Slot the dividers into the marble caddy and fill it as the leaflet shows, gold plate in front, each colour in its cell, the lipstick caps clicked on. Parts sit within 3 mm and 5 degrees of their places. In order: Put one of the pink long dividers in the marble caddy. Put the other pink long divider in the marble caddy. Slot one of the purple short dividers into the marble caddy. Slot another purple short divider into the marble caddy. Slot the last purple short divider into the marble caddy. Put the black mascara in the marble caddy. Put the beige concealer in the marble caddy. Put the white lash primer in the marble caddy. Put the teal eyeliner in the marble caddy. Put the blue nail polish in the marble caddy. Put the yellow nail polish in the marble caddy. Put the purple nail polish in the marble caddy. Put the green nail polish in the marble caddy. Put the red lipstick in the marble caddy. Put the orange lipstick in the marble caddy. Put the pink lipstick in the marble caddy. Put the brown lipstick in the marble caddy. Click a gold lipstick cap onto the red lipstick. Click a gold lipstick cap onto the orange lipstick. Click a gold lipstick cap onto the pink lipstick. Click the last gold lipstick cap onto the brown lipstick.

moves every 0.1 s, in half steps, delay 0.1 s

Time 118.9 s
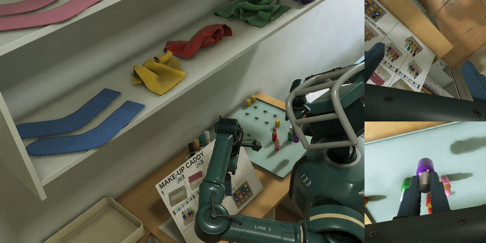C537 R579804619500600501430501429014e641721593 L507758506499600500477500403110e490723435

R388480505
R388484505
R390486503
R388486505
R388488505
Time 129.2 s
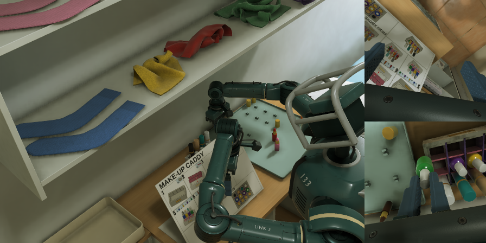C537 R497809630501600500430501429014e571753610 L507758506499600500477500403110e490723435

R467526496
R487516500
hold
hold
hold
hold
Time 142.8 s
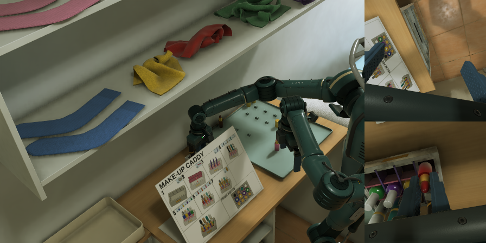C537 R481819606500600501430501429015e553751621 L558758526499600500519500402110e571723454

R500536500
R500532500
R498520501
R500508500
hold
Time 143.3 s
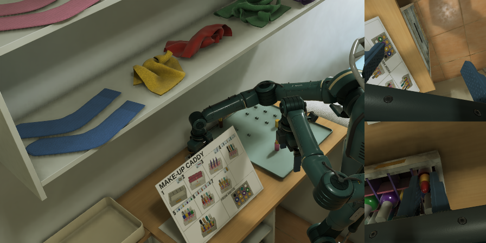C537 R481825606500600501430501429015e553755619 L558758526499600500519500402110e571723454

hold
hold
R500502500500500500510
R500502500500500500508
hold
hold
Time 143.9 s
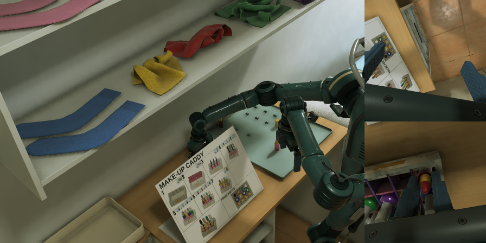C537 R481825606500600501430501429023e553755619 L558758526499600500519500402110e571723454

R500488500
R500468500e497480508
R503452505e502470519
R509446509
R527454525
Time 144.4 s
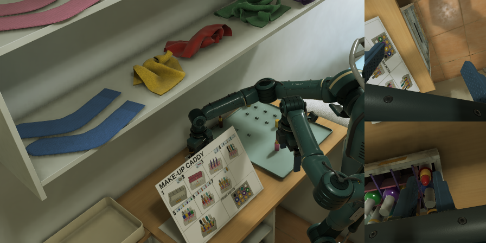C537 R482818606500600501430501429023e554750623 L558758526499600500519500402110e571723454

R549468548
R567482566499500498513
R576492572
R581498572
R584500569500500500500
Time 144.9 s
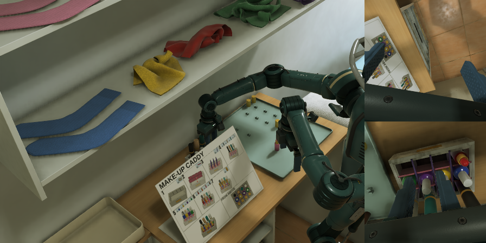C537 R497812621500600501430501429036e570747645 L558758526499600500519500402110e571723454

R587500563
R591502561
R592502558
R593502556
R593500551
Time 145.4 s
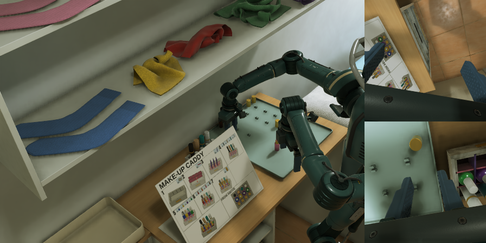C537 R524812638499600501430500429036e594742660 L558758526499600500519500402110e571723454

R595500550
R596500548
R599502546e597474518
R598502544e597478509
R597500540e598476502
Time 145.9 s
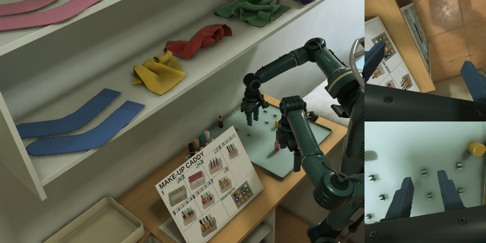C537 R550812651500600501430500429036e620735666 L558758526499600500519500402110e571723454

R600500539e599474495
R600500539
R600500539
R600500539
R602502538500500500500e595480466
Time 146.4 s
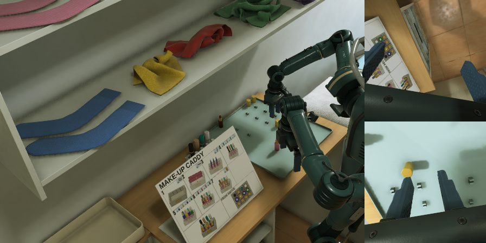C537 R574812660500600501430500429036e646728662 L558758526499600500519500402110e571722454

R599504537
R597508536
R593514533
R575520528
R549524519e525504484
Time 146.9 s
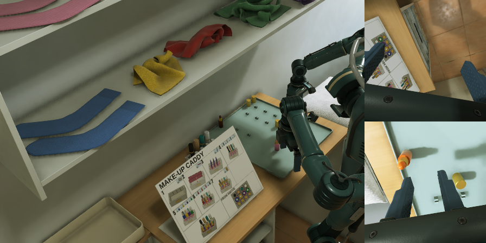C537 R601815670499600501430500428036e664723652 L558758526499600500519500402110e571723454

R525520510
hold
hold
hold
hold
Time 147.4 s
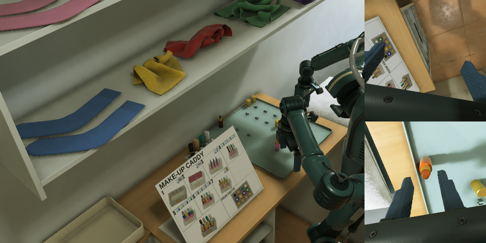C537 R605818671500600501430500429036e666724651 L558758526499600500519500402110e571723454

R498520501
R498540501
R498544501
R500536500
R499520498
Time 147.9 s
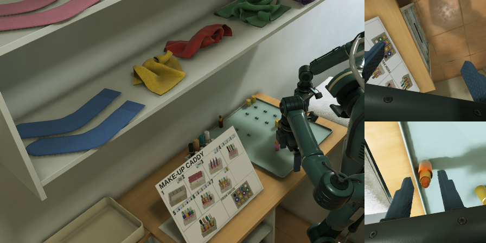C537 R604826671500600501430500429036e663727654 L558758526499600500519500402110e571723454

R500506500
hold
R500500500500502500464
R500500500
hold
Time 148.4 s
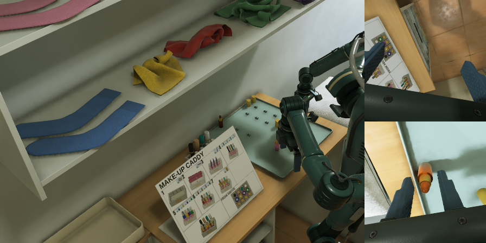C537 R604827671500600501430500429021e662727654 L558758526499600500519500402110e571723454

hold
hold
hold
R499496498
R494482496
R482466491e507494497
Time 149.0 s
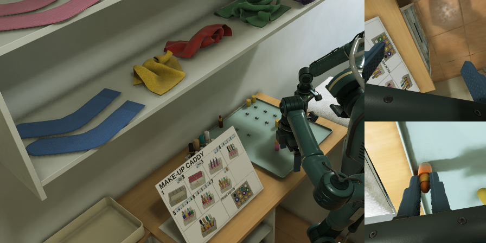C537 R604825671500600501430500429014e663727654 L558758526499600500519500402110e571723454

R456458477e492498506
R427458464
R411462453
R405466450
R405472450e429520532
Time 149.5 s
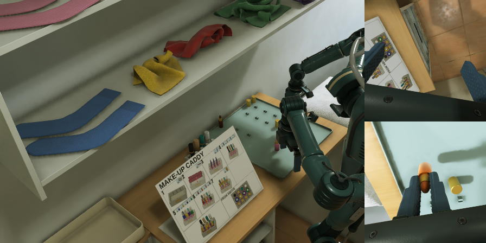C537 R588815663500600501430501429014e653727659 L558758526499600500519500402110e571723454

R404474451e423526530
R404474451e417526526
R403474449
R404474451
R404474451
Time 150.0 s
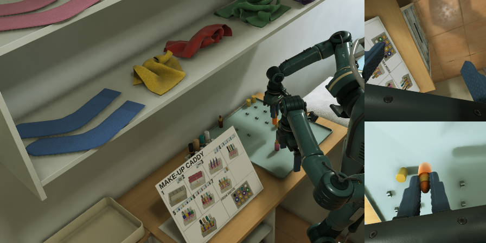C537 R562808649500600501429501429014e629733665 L558758526499600500519500402110e571723454

R404474451
R403474449
R404474451
R404474451
R404474451
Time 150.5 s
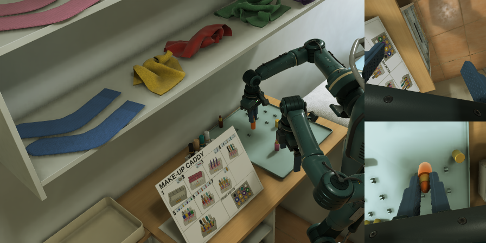C537 R536801636500600501429501429014e602740663 L558758526499600500519500402110e571723454

R404474451e399510464
R404474451e404500457
R403474449501498502500e404502446
R403484449e410504441
R404496451
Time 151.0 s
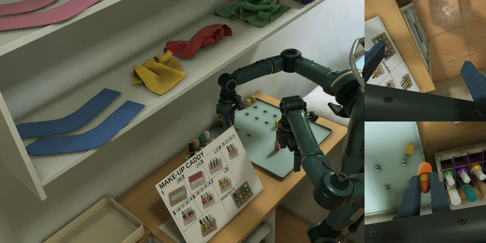C537 R507794622500600501430501429014e576741650 L558758526499600500519500402110e571723454

R407518453
R418546457
R439576469
R463590482
R484578494
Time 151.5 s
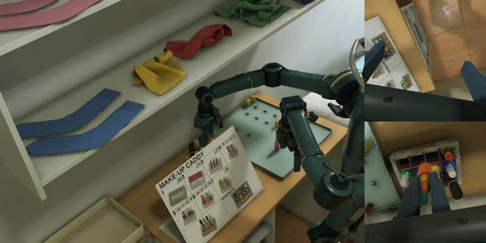C537 R488807612500600501430501429014e560747633 L558758526499600500519500402110e571723454

R496554500
R498528501
hold
hold
hold
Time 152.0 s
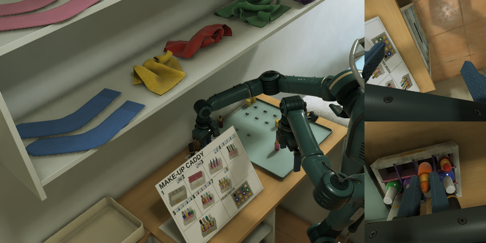C537 R487815612499600501430500429014e559750631 L558758526499600500519500402110e571723454

R501508502
R501514502
R500520500498500501500
R500522500
R500530500
R500538500
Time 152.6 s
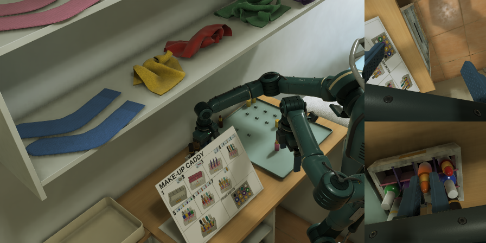C537 R487819612499600500430500429014e559753631 L558758526499600500519500402110e571723454

R500532500
R500520500
R500508500
hold
hold
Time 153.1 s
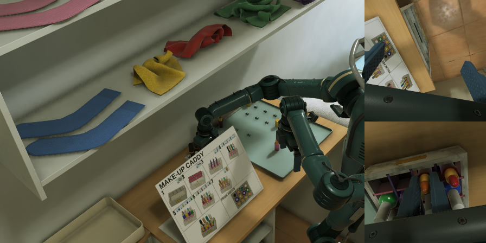C537 R487825612499600500430500429014e559755630 L558758526499600500519500402110e571723454

R500502500500500500510
R500502500500500500509
hold
hold
R500488500
R500468500e498482505
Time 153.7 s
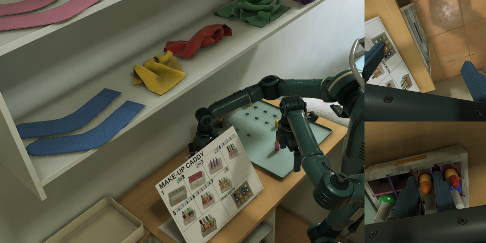C537 R487824612499600500430500429023e559755630 L558758526499600500519500402110e571723454

R504450505e502474514
R511446510e512470525
R529454528
R553468550
R574482567499500498513
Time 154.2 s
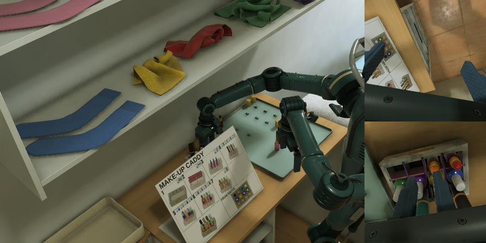C537 R494813618499600501430500429023e565748640 L558758526499600500519500402110e571723454

R584494571
R590500564
R597502551502500499500
R603502535
R607500520
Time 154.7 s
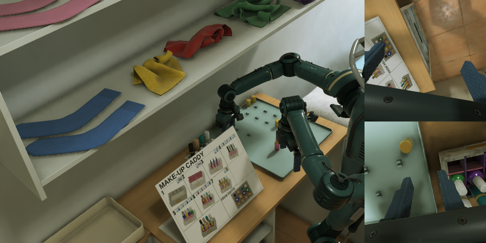C537 R519812632499600501430500429036e588744658 L558758526499600500519500402110e571723454

R610500508
R609502497
R609502486
R609502477
R607506474e574478511
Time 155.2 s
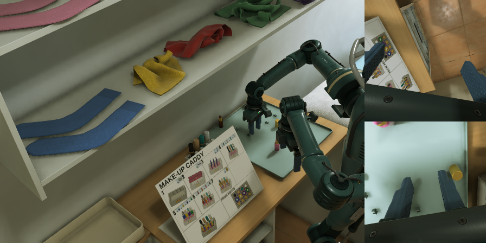C537 R548812631499600501430500429036e611737665 L558758526499600500519500402110e571723454

R601514474
R580520478
R550528485
R525524492
R508512498
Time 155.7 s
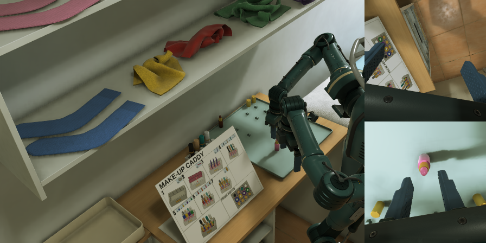C537 R566818626499600501430500429036e622733666 L558758526499600500519500402110e571723454

hold
hold
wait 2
R497500499
hold
hold
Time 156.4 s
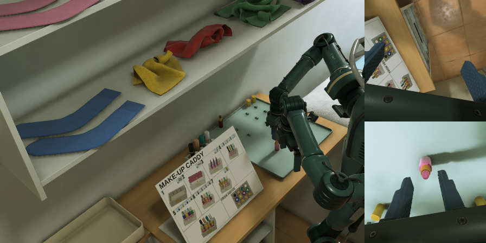C537 R565818626499600501430500429036e622733666 L558758526499600500519500402110e571723454

hold
R500520500
R500540500
R498544501
R498534501
R500520500
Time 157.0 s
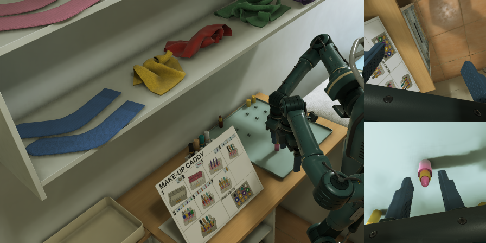C537 R565825626500600501430500428036e617735666 L558758526499600500519500402110e571723454

hold
hold
R500498500500500500464
hold
R500500500
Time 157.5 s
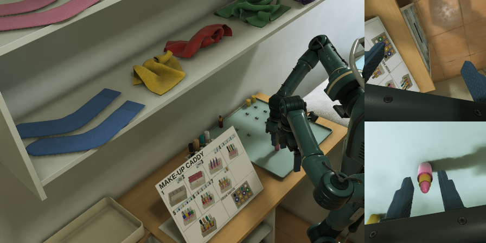C537 R565827626500600501430500429027e617735666 L558758526499600500519500402110e571723454

hold
hold
hold
R500498500
R498482501
R488462503
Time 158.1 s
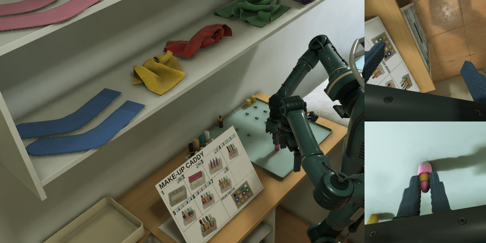C537 R565826626500600501430500429015e618734666 L558758526499600500519500402110e571723454

R463452511
R433454518
R411466522
R401478525
R398486524
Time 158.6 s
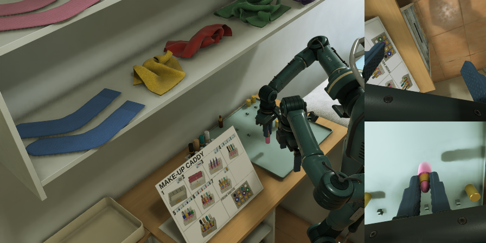C537 R547815631500600501430500429015e610737665 L558758526499600500519500402110e571723454

R397490520
R396492514
R394490506
R394490495e417516464
R397490483
